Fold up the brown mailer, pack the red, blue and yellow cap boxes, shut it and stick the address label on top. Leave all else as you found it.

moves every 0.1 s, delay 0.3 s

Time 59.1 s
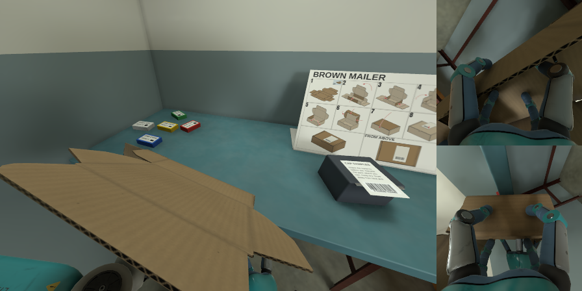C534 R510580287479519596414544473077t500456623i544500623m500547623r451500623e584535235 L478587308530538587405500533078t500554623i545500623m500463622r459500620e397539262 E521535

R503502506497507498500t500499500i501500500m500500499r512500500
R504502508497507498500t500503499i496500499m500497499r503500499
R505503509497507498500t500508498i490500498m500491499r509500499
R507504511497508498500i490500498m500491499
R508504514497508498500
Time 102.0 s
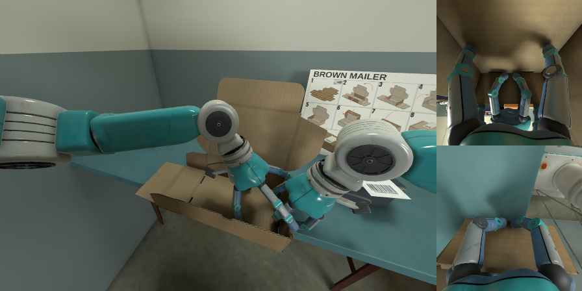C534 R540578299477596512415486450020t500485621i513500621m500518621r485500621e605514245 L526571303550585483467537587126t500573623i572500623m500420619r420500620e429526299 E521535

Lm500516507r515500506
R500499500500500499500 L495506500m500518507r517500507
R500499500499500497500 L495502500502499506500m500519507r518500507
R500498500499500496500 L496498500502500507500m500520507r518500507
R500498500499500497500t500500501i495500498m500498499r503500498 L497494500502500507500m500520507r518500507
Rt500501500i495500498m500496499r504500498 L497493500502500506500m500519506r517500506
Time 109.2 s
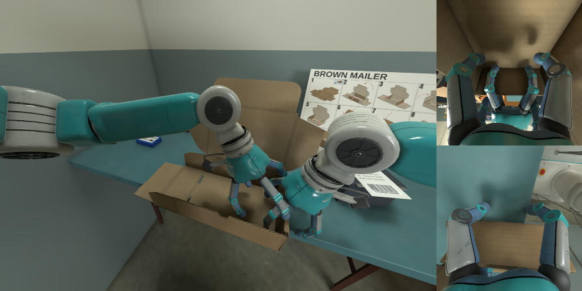C534 R540577300483598510414490450107t500440624i569500622m500560624r439500624e603513248 L522562304545589488463530588099t500556624i552500623m500444623r440500623e427522303 E521535

R500462499i491500503r502500500 L450485516514494507500t500492499i497500500m500497500
R495460500499500500500 L449489520509492506500t500492500
R482465503497502498500 L450495525504490504500t500499500i492500499m500511500r511500501e458486492
R469479509495504495500i499500500 L451499529500488502500t500505500i499500500m500502500r502500500e458487488
R460501516493504489500 L451500531498486501500t500502500i501500500m500508500r508500500
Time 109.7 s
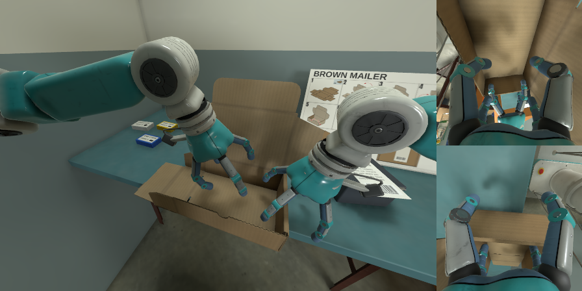C534 R540564300483598510414490451121t500433623i569500623m500567623r432500623e606506251 L499553311535593513454505589094t500548623i545500623m500441623r438500623e407513306 E521535

R462520517493502487500 L451500532497486500500r511500500
R477533510496501491500 L451501532497486500500t500498500r511500500
R492539503i498500501 L453502533496486501500t500497500m500505500r504500500
R501540502i485500506 L456504536495487503500t500497500m500505500r504500500
R505533504i471500513 L463509542492490505500t500497500m500505500
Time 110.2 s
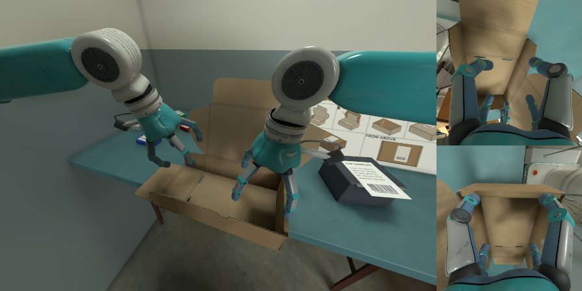C534 R523564306499600499410499456120t500433623i580500617m500567623r433500623e581504264 L469553330528594520432505573085t500549623i543500623m500450623r451500623e386503298 E521535

R509527504i468500516 L475517549488494508500t500496500i493500500m500507500r507500500
R502500502500500500500t500503501i469500517m500494502r505500502 L503500501500500500500t500486498i481500497m500520497r520500497
R502500502t500508501i465500518m500487502r511500503 Lt500478495i471500492m500530492r530500491
Ri468500515m500487502r512500503 L503493486t500481495i476500492m500526491r526500491
Rt500505501 Lt500490497i487500496m500515495r515500495
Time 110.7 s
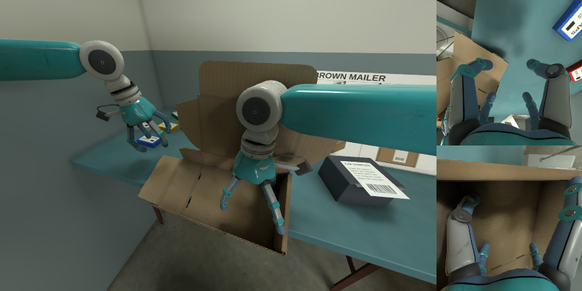C534 R521570306503600494410500457120t500434623i594500609m500567623r435500622e574505266 L452557348518598512421507561073t500544623i540500623m500458623r457500623e383498299 E521535

Ri470500513 Lt500497500i497500500m500504500r504500500
Rt500502500i469500513 Lt500500501i501500502m500499502r499500502
R502503502
R502502501i467500513r501500500 Li501500500
R502502502i467500513
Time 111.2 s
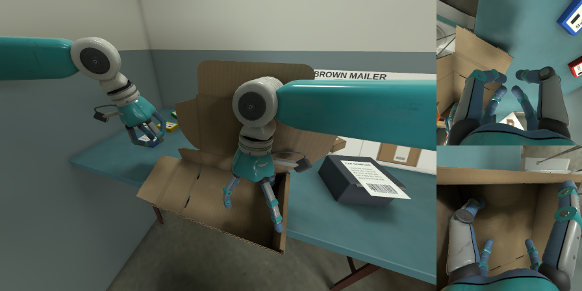C534 R520569306503600492409500458098t500442625i590500613m500553626r446500626e574505265 L454555342521596516422507563025t500523619i515500617m500485617r485500616e381498297 E521535

R502501502
R501501502i467500512 Lr501500500
R501501501
hold
R501501502
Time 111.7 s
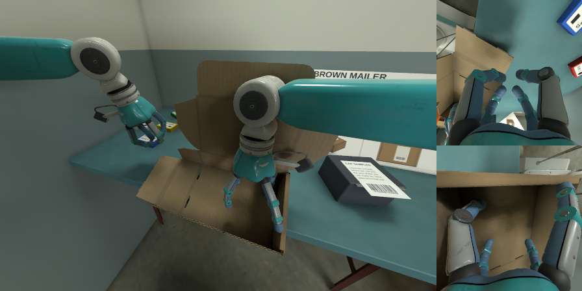C534 R521568305503600493409500458097t500443625i587500615m500553626r447500626e575505265 L454555342521596516422507563026t500523619i516500617m500484617r484500617e381498298 E521535

R501501502
R501501502t500490498i479500508m500513497r486500497 Lt500510504i517500506m500482506r482500506
Ri476500509 Lt500519504i526500506m500474506r473500506
R500502502i472500509m500511498 Lt500519503i524500505m500476504r475500504
Ri468500510 Li515500501
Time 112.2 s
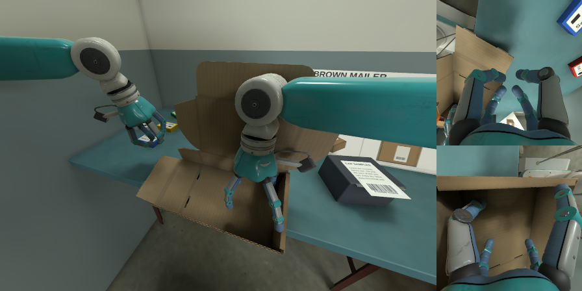C534 R521568305503600493410500457097t500443625i585500616m500554626r447500626e576505265 L454555342521596516422507563027t500524620i517500617m500483618r484500618e381498298 E521535

Rt500499500i465500510 Lm500493500r493500500
Ri462500510 Lt500501500
R501500503i459500509
R502498502503500502500i456500509
R504496503i455500508
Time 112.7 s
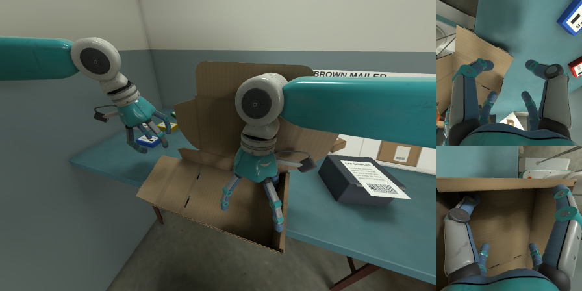C534 R521567305503600493410500457120t500433623i583500616m500566623r433500623e576505265 L454555342521596516422507563074t500544623i544500623m500456623r457500623e381498298 E521535

R504495504i456500506
R503494504i457500505
R504494505i461500503
R502494505
R501493505i473500501
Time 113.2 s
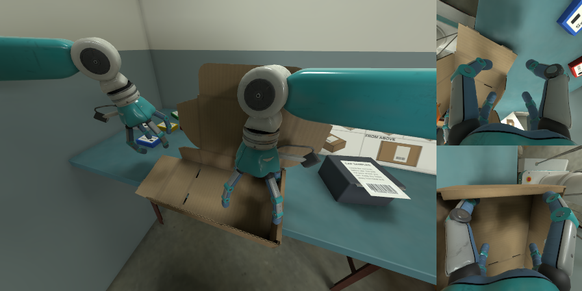C534 R522563305503600492410500457119t500434623i565500623m500567623r433500623e578503266 L454555342522596516422507563075t500544623i544500623m500456623r456500623e381498298 E521535

R500492503i486500501
R499489502i518500500
R497492501504500502500i529500498
R496498502507500503500i528500497
R497501502506500503500
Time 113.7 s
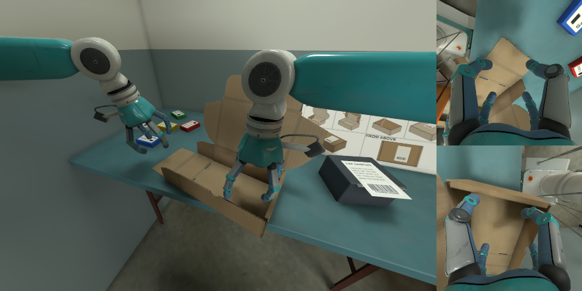C534 R522559307502600495410499457120t500433623i535500626m500567623r433500623e578501266 L454555342521596516422507563075t500544623i544500623m500456623r456500623e381498297 E521535

Ri508500498
hold
R499499499
hold
hold
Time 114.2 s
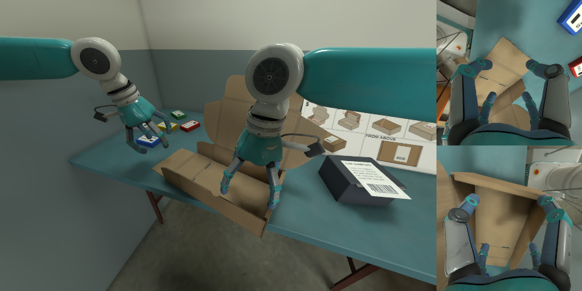C534 R521559308498600502410499457120t500433623i566500623m500567623r433500623e580502266 L454555342521596516422507563075t500544623i544500623m500456623r456500623e381498297 E521535

hold
R500499498
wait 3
Lt500486500i490500500m500487500r511500500
Lt500491504i494500503m500488500r506500503
Lt500491503i494500502m500486498r506500502
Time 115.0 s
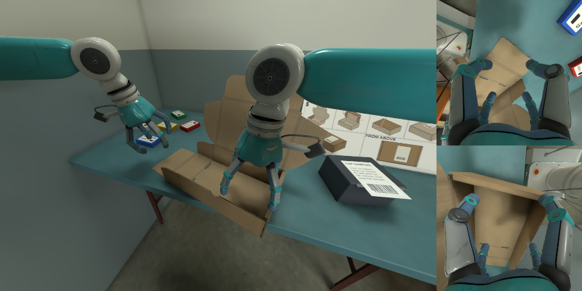C534 R521559308498600502410499457120t500433623i566500623m500567623r433500623e581502265 L454555342521596516422507563075t500544624i544500623m500456623r457500623e381498297 E521535

Lt500489501i494500502m500486497r506500502
Lt500485499i494500502m500486497r506500502
Lt500484498i494500501m500486496r507500501
Lt500484497i492500501m500486495r508500500
Li491500500m500486495r510500500
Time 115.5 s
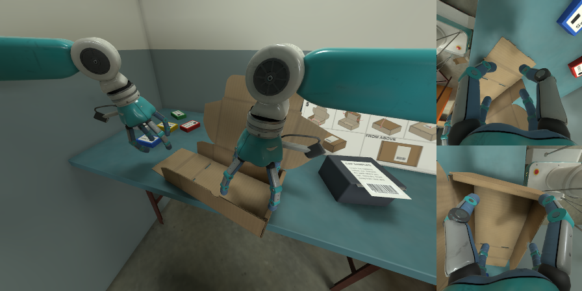C534 R521559308498600502410499457120t500433623i566500623m500567623r433500623e581502265 L454555342521596516422507563076t500526626i535500626m500436621r466500626e381498297 E521535

Li491500499m500489495r510500499
Li490500498m500492496r510500498
Li490500498m500493497r511500498
Li491500498r510500497
R499499500500501500500 Li491500498m500496498r508500498
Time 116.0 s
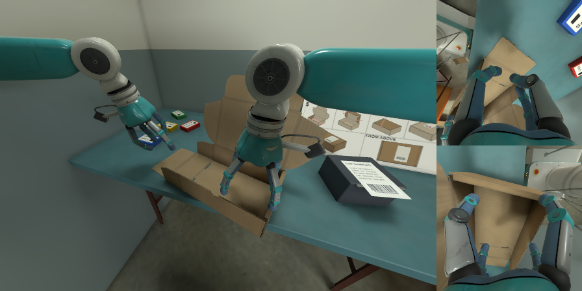C534 R521559308498600502410499457120t500433623i566500623m500567623r433500623e581502265 L454555342521596516422507563079t500510623i523500626m500418615r479500626e381498297 E521535

R498501507500507500500 Li493500498m500496498
R497505515499513499500 Li495500499m500496498
R496515518499515499500 Lm500496498
R497526515499513499500 Lm500496498
R498535508500507499500 Lm500496498
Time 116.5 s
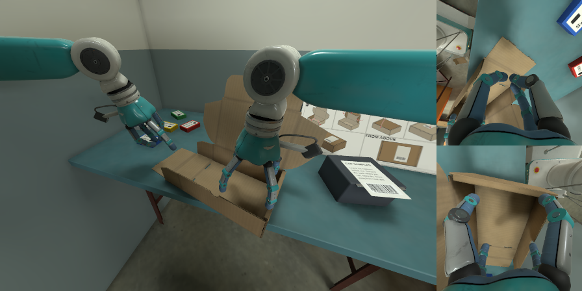C534 R520560311499600501406499467120t500433623i566500623m500567623r433500623e577502266 L454555342521596516422507563085t500510623i511500623m500411612r489500623e381498297 E521535

R499536502500502500500 Lm500496497
R500529500 Lm500496497
R500518499501499500500 Lm500496497
R502508492501495500500
R504505485500491500500
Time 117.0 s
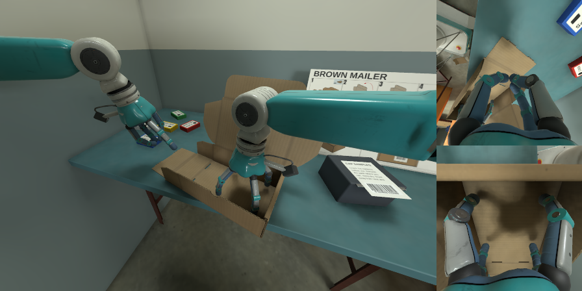C534 R519578315500600500402500479120t500433623i567500623m500567623r433500623e567508264 L454555342521596516422507563092t500510623i510500623m500404608r490500623e381498297 E521535

R506505481501489500500
R507505479501488500500t500501501
R507505481501489500500t500502501i499500501
R506505485501491500500
R504505490
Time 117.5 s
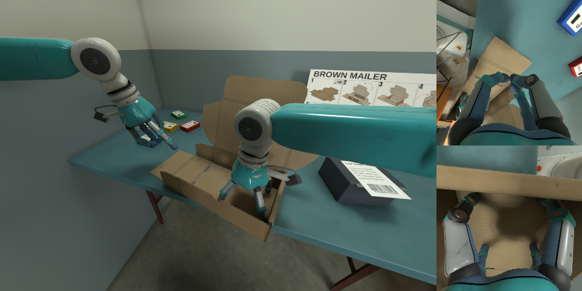C534 R520579309500600500407500463122t500432623i568500622m500567623r433500623e573510263 L454555342522596516422507563095t500510623i510500623m500402606r490500623e381498297 E521535

Rt500503501i498500502
Ri497500502m500498501r501500501
Rt500504501
R502504497501499501500i497500501
R500501500i497500501m500498501
R496498503i497500501
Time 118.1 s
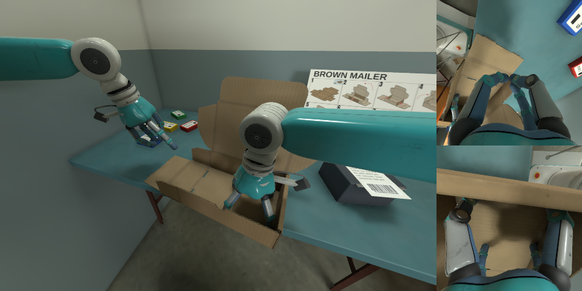C534 R522579306501600499410500456122t500432623i568500623m500568623r432500623e576510262 L454555342522596516422507563095t500510623i510500623m500402606r490500623e381498297 E521535

R485496509m500498500r502500500
R474496513t500502500r501500500
R471496511t500499500m500500499
R474497505i501500500m500501500r499500500
R482498495i501500499
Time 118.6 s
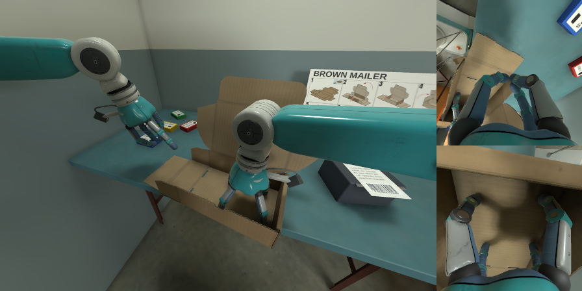C534 R514578310500600500410500455116t500436624i565500624m500565624r434500623e569509263 L454555342522596516422507563095t500510623i510500623m500402606r490500623e381498297 E521535

R490498486i501500499m500501500
R495499484i501500499
R499499487e507501499
R511499492t500499500
R524498498
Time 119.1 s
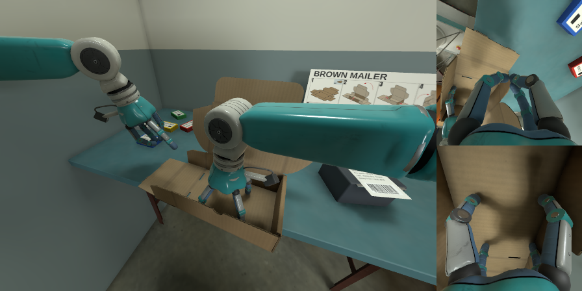C534 R507577306500600500410500455118t500434624i566500623m500566624r433500623e563510263 L454555342521596516422507563095t500510623i510500623m500402606r490500623e381498297 E521535

R530498501
R528498501
R517498500
hold
hold
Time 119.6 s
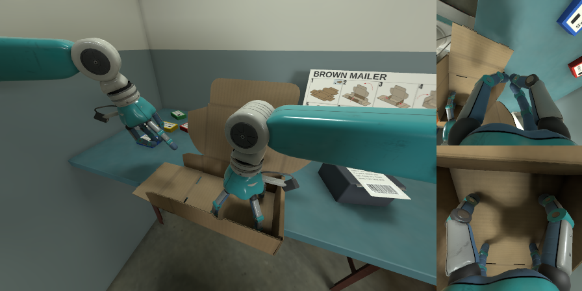C534 R519577305500600500410500456120t500433624i567500623m500566623r433500623e575510262 L454555342521596516422507563095t500510623i510500623m500402606r490500623e381498297 E521535

hold
hold
R497502500500503500500 L495505513496501503500
R495506501500505500500 L490512527492501506500
R497508502 L487517538489502508500
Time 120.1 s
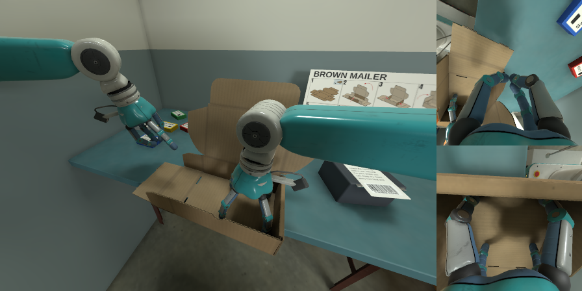C534 R520577305500600500410500455120t500433624i567500623m500566623r433500623e576510262 L454555342521596516422507563095t500510623i510500623m500402606r490500623e381498297 E521535

R499508500 L486521542488502509500
R500508499t500501500 L493527538491501507500
Ri498500501 L503532529495501505500
Rt500502500 L515530515498501504500
R500508499i497500501 L523523501500501502500
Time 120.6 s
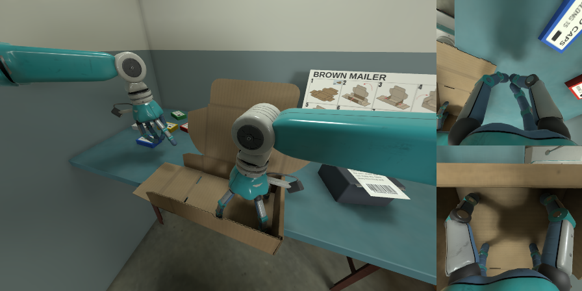C534 R518579306500600500409500459121t500432623i568500622m500567623r433500623e574511262 L448568362508600496423509563095t500510623i510500623m500402606r490500623e398501308 E521535

L521512487501499501500
Rt500503501 L513504476501496500500
Ri496500502 L501499468500491500500
Ri495500502 L492497464500486500500
Rt500504501 L493497462500484500500
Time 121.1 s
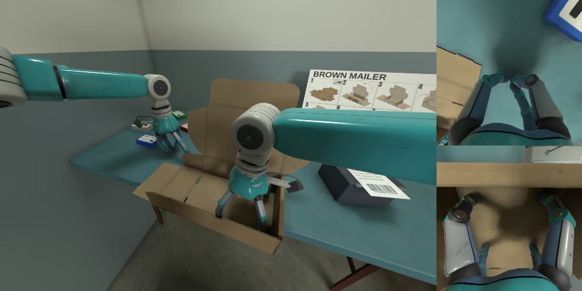C534 R518579306500600500409500459122t500432623i569500622m500567623r433500623e574511262 L457577359505600496422507563094t500510623i510500623m500402606r490500623e407507310 E521535

L499498461499483500500m500500499
Ri494500502 L508498463499482500500m500501500
Rt500504501 L516498466499481500500
Ri493500502 L525499471499479500500m500496497
Rt500505501r500500499 L530500478500478500500m500496497
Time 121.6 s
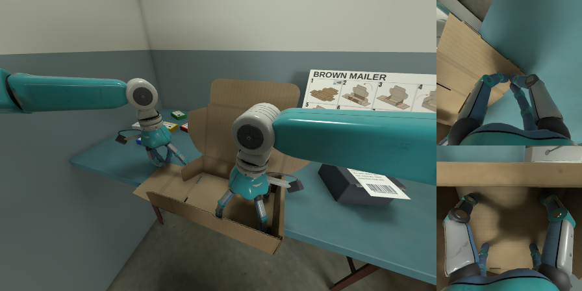C534 R518579306500600500409500459121t500432623i569500622m500567623r433500623e574511262 L457576338506600498407507536091t500510623i510500623m500405609r490500623e395510301 E521535

Ri492500503 L529500487500480500500m500496497
L521501494499484500500m500495496
Rt500505502m500500501 L498501494499493499500
Ri491500503r500500501 L474502491500502499500
Rt500506502 L456503491500507499500m500501500
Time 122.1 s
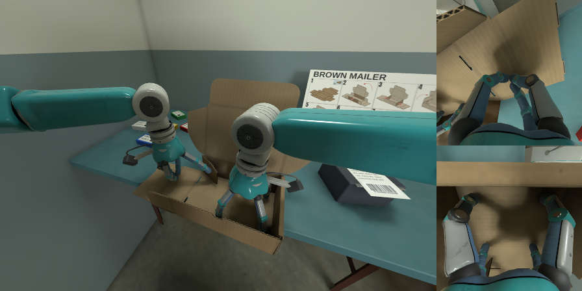C534 R518579306500600499409500459121t500432622i569500623m500567623r433500622e573510262 L471576327507600500400507499095t500510623i510500623m500401606r490500623e401517300 E521535

Ri491500502 L447502492500508499500m500502502
L445501491500506499500
Ri490500502 L445501487500504499500
L449501480500502499500
Ri490500502 L455500473500501499500
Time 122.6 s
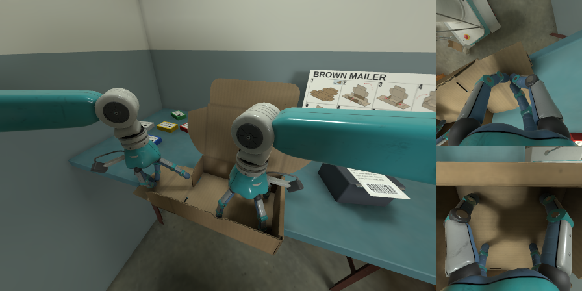C534 R518579306500600500409500459121t500432623i568500623m500567624r433500623e573510263 L448578323509600499401509509095t500510623i510500623m500401606r490500623e381510290 E521535

Rt500506502 L477499469
Ri489500503m500499500 L501498469500501501500
Rt500507502 L518497487500502503500
L526496508500505503500
Rt500507501m500499500 L527496525499509502500
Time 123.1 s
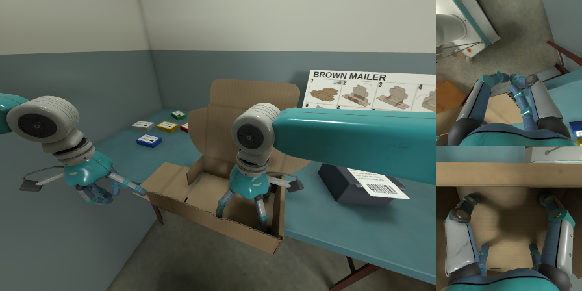C534 R518579306500600500409500459121t500433623i568500623m500567623r433500623e574510263 L432577308510600500401510512095t500510623i510500623m500402606r490500623e367499278 E521535

Ri489500502 L527496532499511500500m500501501
L532496529500513500500
L537497520501514500500
Ri488500503 L540498507500515500500m500500499
Rr501500500 L539499496500516500500
